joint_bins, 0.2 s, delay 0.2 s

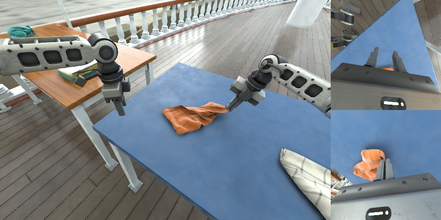R joints 66 39 -65 61 -91 82 45, 560 -255 861, 2 35 -94, -48 -82 -32, 3. L joints 94 39 -100 93 94 -81 -27, 478 170 925, 0 -2 -100, 99 16 0, 39. Torso joints 401. Base. Head 2 45. Camera 121 3 1276, 71 3 -71, 4 -100 0

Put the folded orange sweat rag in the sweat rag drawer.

128 128 128 128 128 128 128 13 127 110 125 108 132 134 129 90 128 128 128 128 128 128
